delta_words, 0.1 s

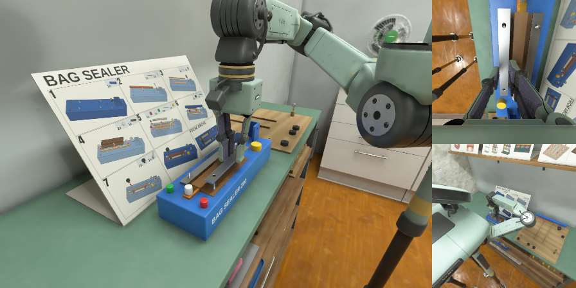R 36 217 399, 0 100 0, -86 0 52, 17. Base. Camera 323, 0 45 89, 100 0 0

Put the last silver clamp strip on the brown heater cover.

R left 1 down 3 tipnear 1 close 17 B500500500
